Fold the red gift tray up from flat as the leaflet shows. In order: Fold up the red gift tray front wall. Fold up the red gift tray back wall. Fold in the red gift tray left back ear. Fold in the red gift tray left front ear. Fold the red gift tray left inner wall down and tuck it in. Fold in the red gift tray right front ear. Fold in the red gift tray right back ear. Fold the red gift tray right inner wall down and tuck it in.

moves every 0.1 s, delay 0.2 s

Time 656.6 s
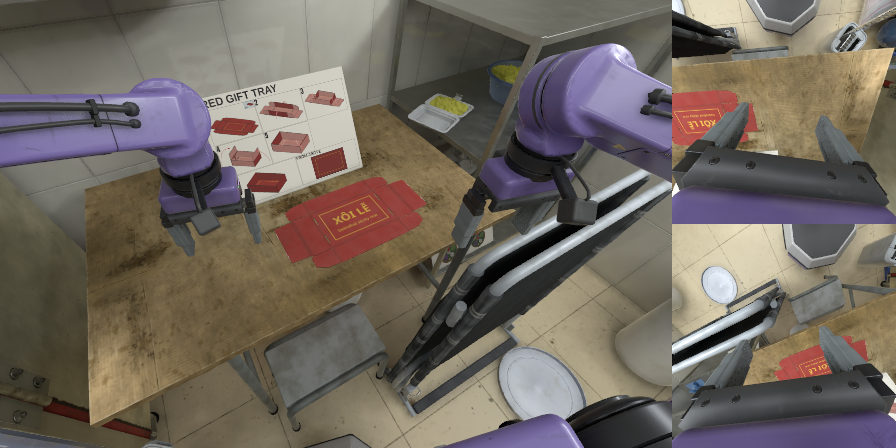C550 R558593322500600500403500477094e623558274 L454601325500600500403500477094e409521259 E486549

hold
B500500497
B500500490
B500500479
B500500467
R502500499 B500500457
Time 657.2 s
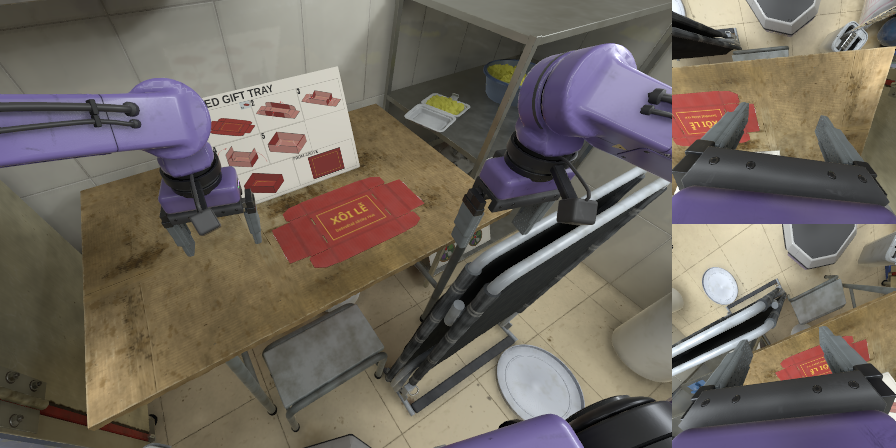C550 R558593322500600500403500477094e623558275 L454601325500600500403500477094e409521258 E486549

L502500500 B500500449
B500500441
L501500500 B500500434
B500500427
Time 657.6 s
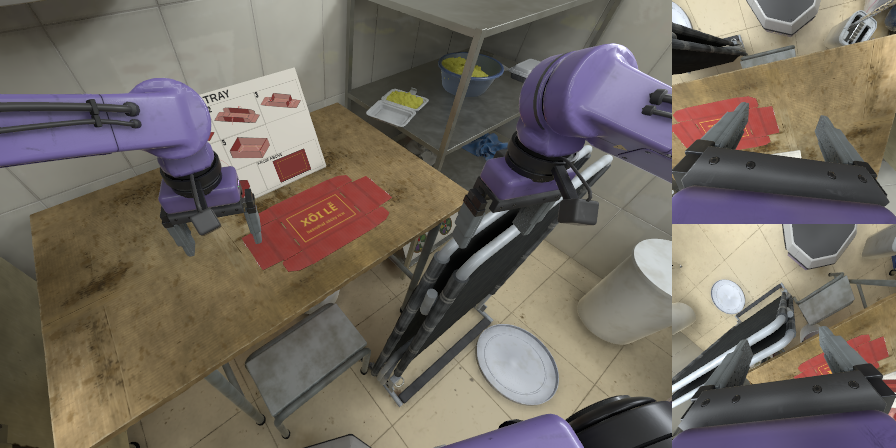C550 R558593322500600500403500477094e622559277 L454601325500600500403500477094e409521257 E486549

R501500500 L501499500 B500500423
B500500420
B500500419
B500500418
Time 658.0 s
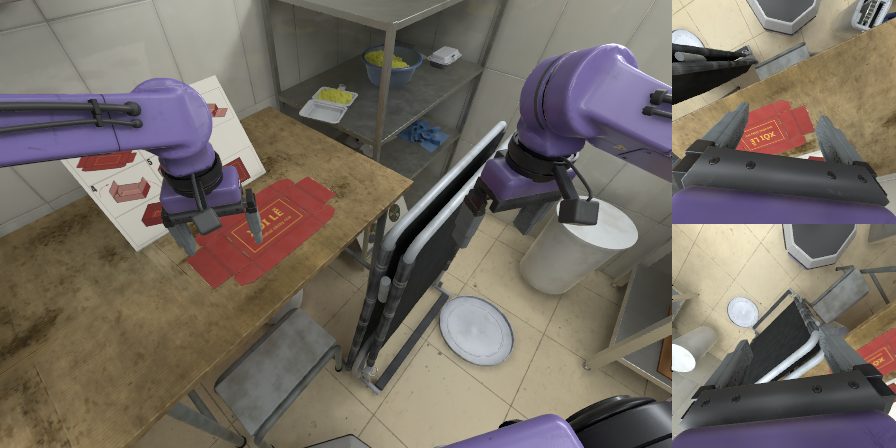C550 R558593322500600500403500477094e622559277 L455601325500600500403500477094e409521256 E486549

B500500419
B500500422
B500500426
B500500431
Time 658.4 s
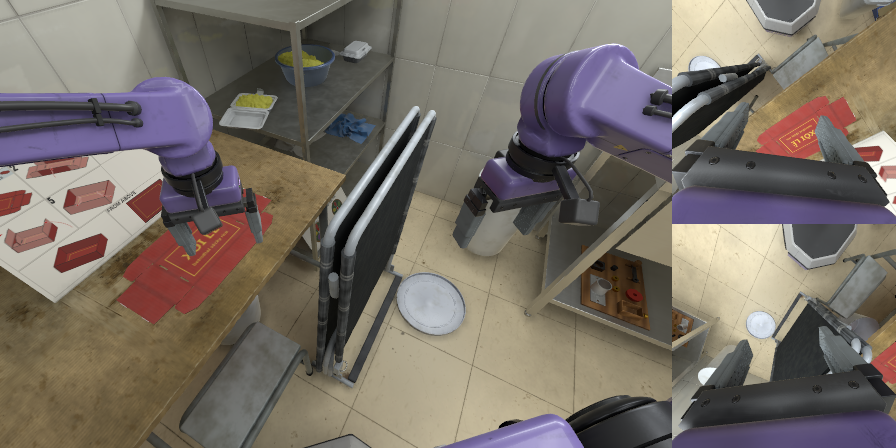C550 R558593322500600500403500477094e622559277 L455601325500600500403500477094e409521256 E486549

B500500438
B500500446
B500500455
B500500465
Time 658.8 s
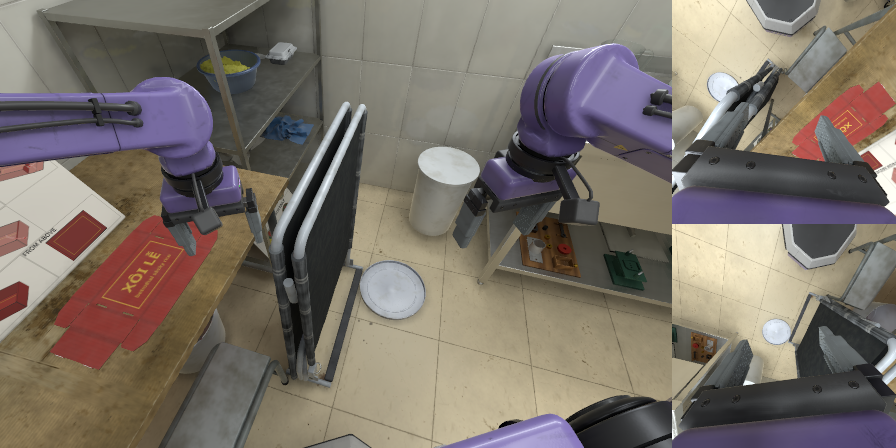C550 R558593322500600500403500477094e622559276 L455601325500600500403500477094e409521257 E486549

R498500500 L498500500 B500500475
B500500485
L498500499 B502500495
B512500500
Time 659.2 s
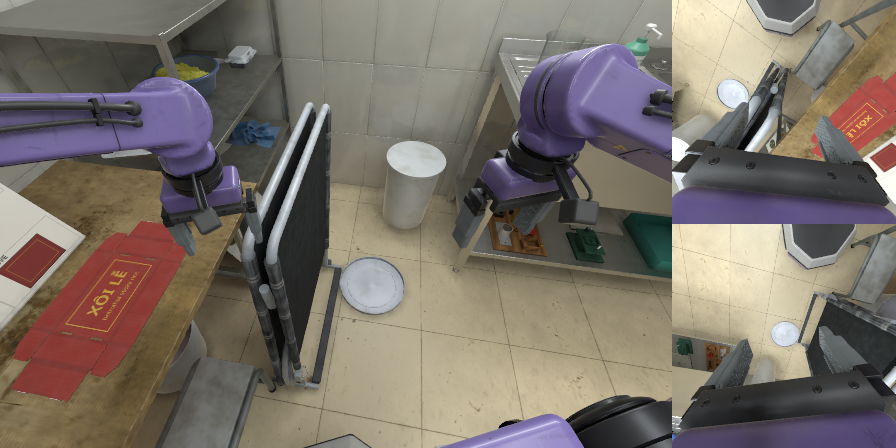C550 R558593322500600500403500477094e623559275 L455601325500600500403500477094e409521258 E486549

B528500501
B543500501
B552500501
B556500501
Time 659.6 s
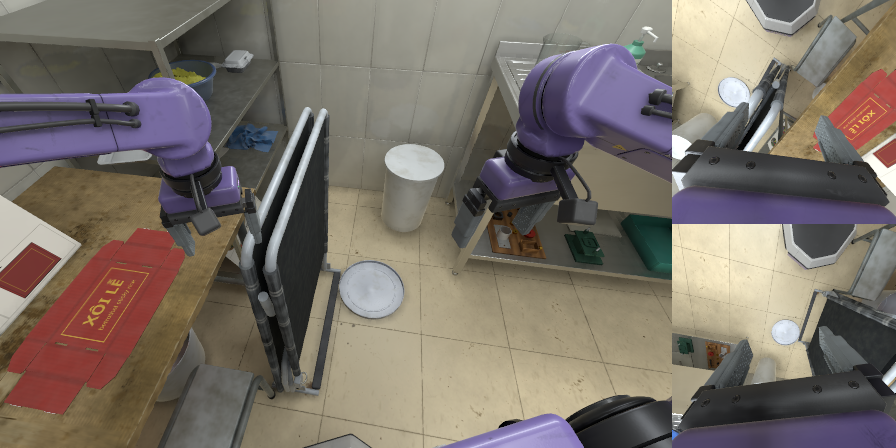C549 R558592323500600501403500477094e624559274 L454601326500600501403500477094e410521259 E486549

B555500500
B547500500
R500498497 B535500500
B519500501
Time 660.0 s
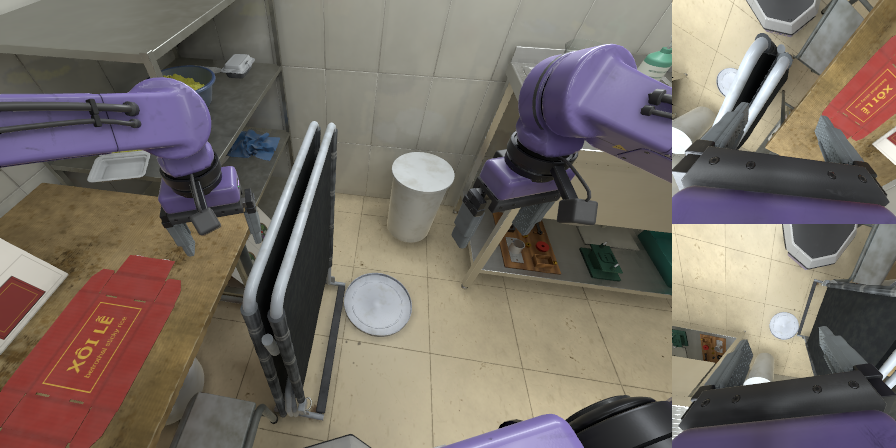C550 R558593322500600500403500477094e624558271 L454601325500600500403500477094e410521255 E486549

B506500503
B499500510
B499500520
R499500500 L499500500 B500500530
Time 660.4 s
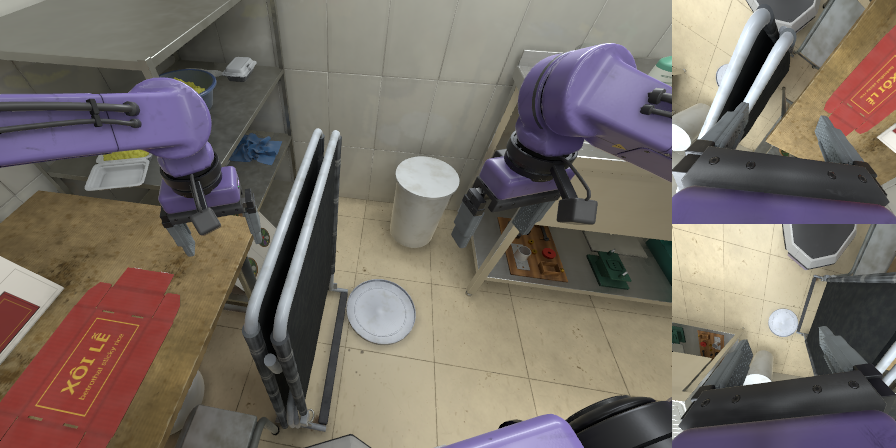C550 R558593322500600500403500477094e624558273 L454601325500600500403500477094e410521258 E486549

L497502503 B500500539
R498501503 B500500549
B500500557
L499499497 B500500563
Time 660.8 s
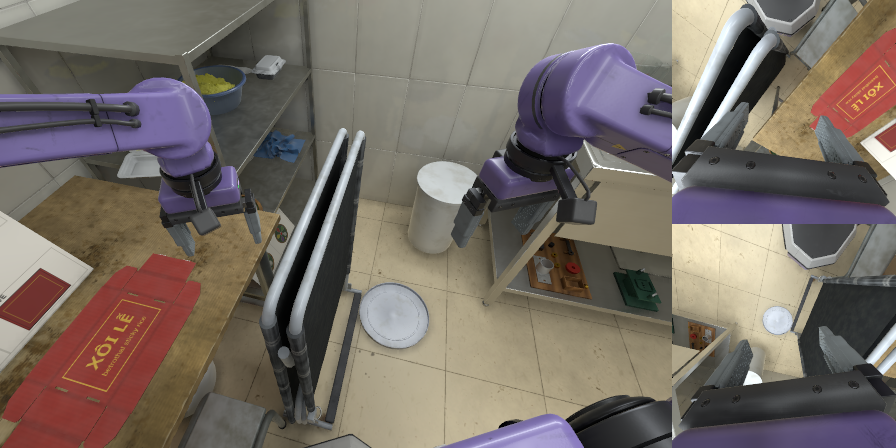C550 R558593322500600500403500477094e624558271 L454601325500600500403500477094e410521260 E486549

R499499499 B500500569
B500500575
B500500579
R499500500 L499500500 B500500581
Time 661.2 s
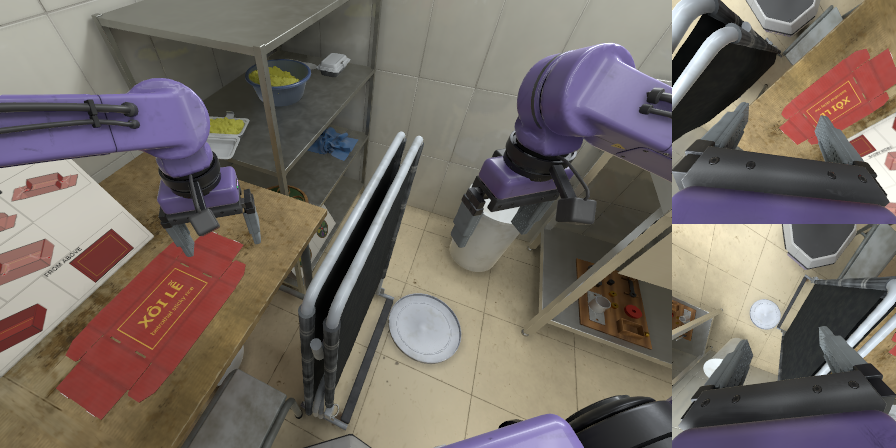C549 R558593323500600500403500477094e625558271 L454601325500600500403500477094e410521261 E486549

B500500582
B500500582
B500500581
B500500579
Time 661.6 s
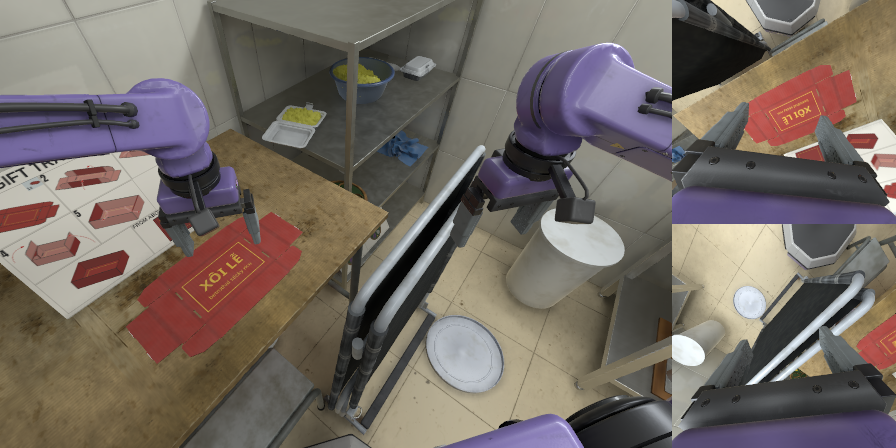C550 R557593323500600500403500477094e625558271 L454601325500600500403500477094e411521261 E486549

B500500576
B500500571
B500500564
B500500557
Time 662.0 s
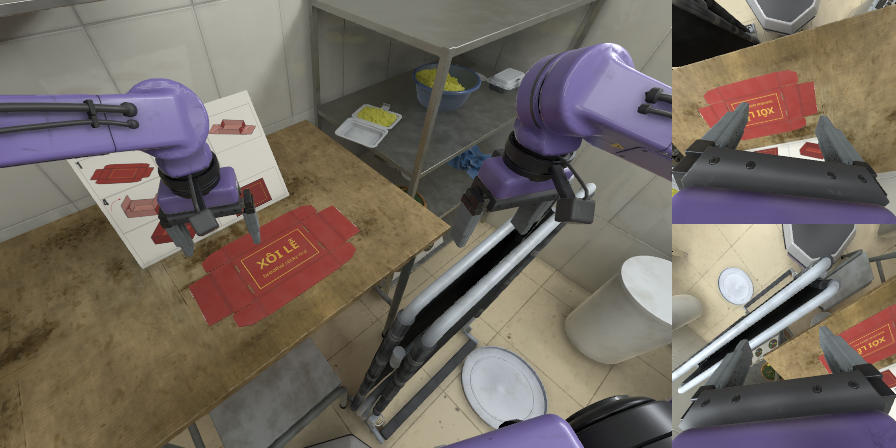C550 R557593323500600500403500477094e625558271 L454601325500600500403500477094e410521261 E486549

B500500549
B500500541
R501500499 L501500500 B500500532
B500500522
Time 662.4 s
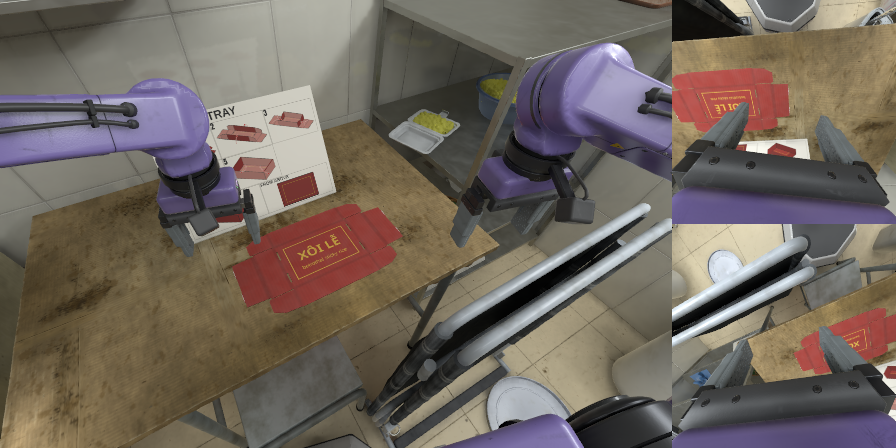C550 R557593323500600500403500477094e624558273 L454601325500600500403500477094e410521260 E486549

B500500511
R502500500 L502499500
hold
hold
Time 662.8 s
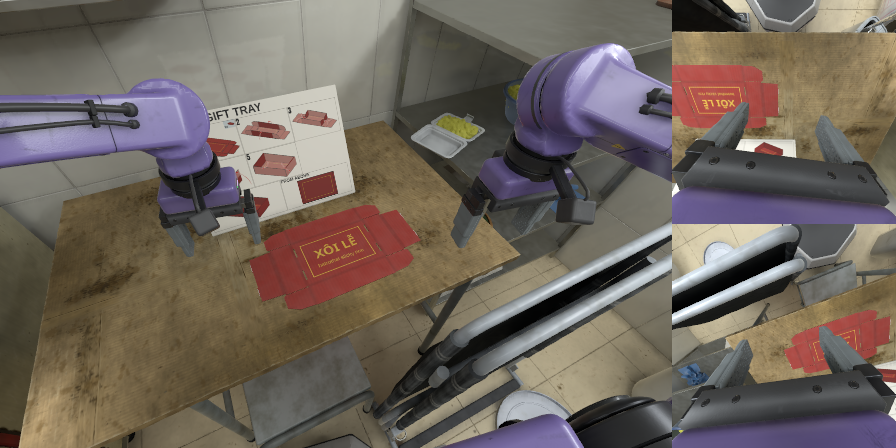C549 R558593322500600500403500477094e624558274 L454601325500600500403500477094e410521259 E486549

L500500500
hold
hold
R500502500 L500502500
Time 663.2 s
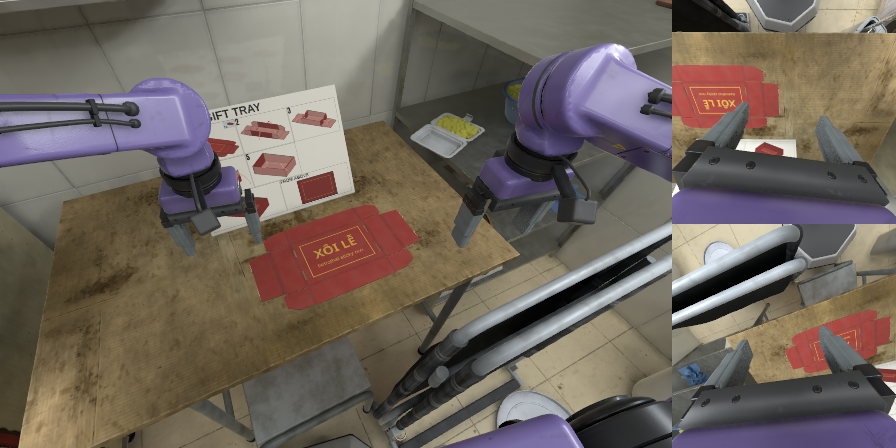C550 R558593323500600500403500477094e623558274 L454601325500600500403500477094e410521259 E486549

R500509500e500509500 L500508500e500509500
R500518500e500518500 L500518500e500518500
R500526500e500526500 L500527500e500525500
R500530500e501529500 L500530500e500527501
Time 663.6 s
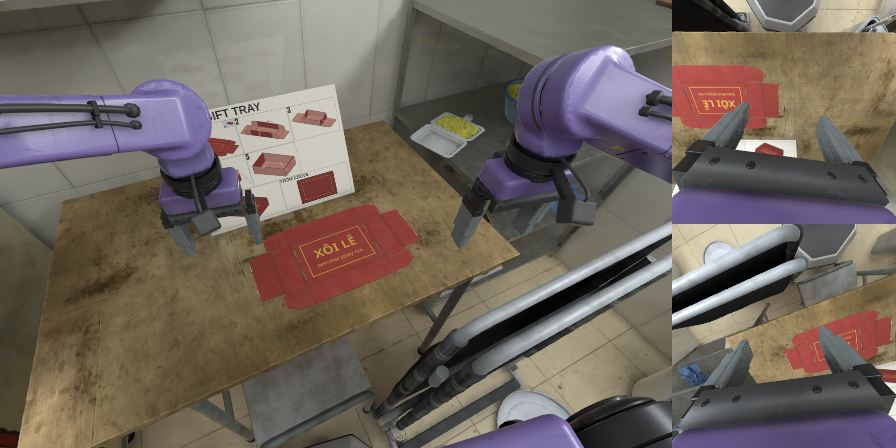C549 R558593323500600500403500477094e623558274 L454602325500600500403500477094e410520259 E486549

R500531500e501529500 L500530500e500527501
R500526500e500526500 L500526500e500526500
R500517500e499520500 L500518500e500523498
hold
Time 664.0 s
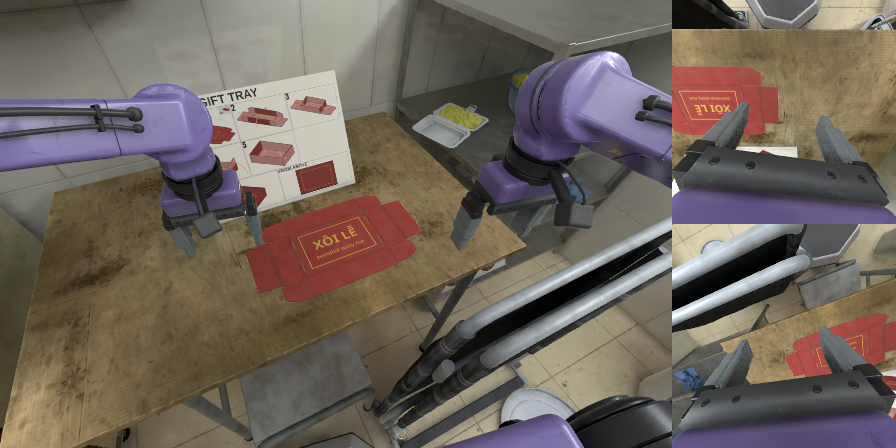C550 R558595322500600500403500477094e624558274 L454603325500600500403500477094e410520259 E486549

hold
hold
L500500499
hold
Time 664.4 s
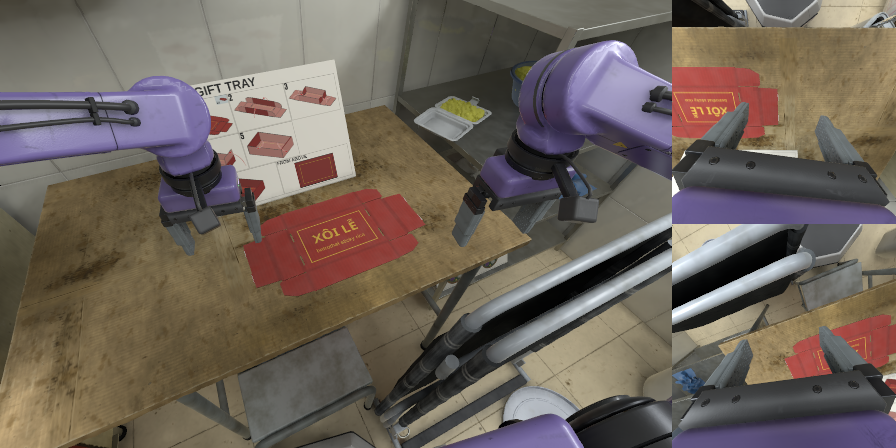C550 R558592323500600500403500477094e623558274 L454601325500600500403500477094e410521259 E486549

R500501500
E505503
E518512
E531520
E532520
hold
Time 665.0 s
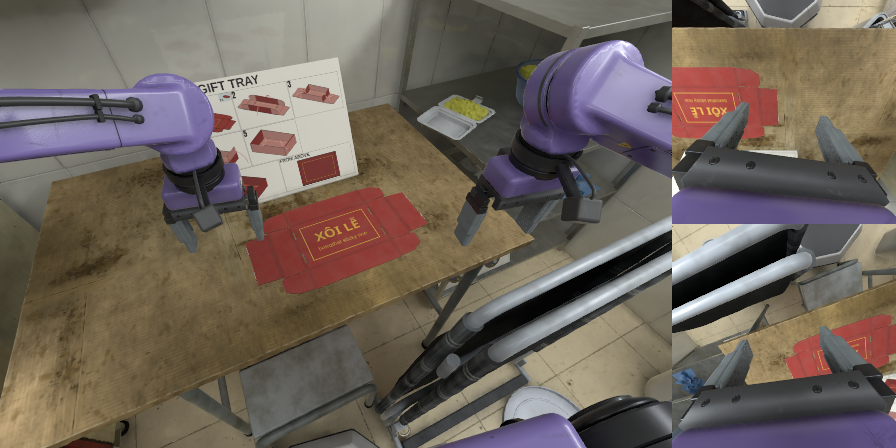C550 R560592321500600500402500479094e624558272 L456601326500600500402500479094e410520261 E487550

hold
hold
hold
hold
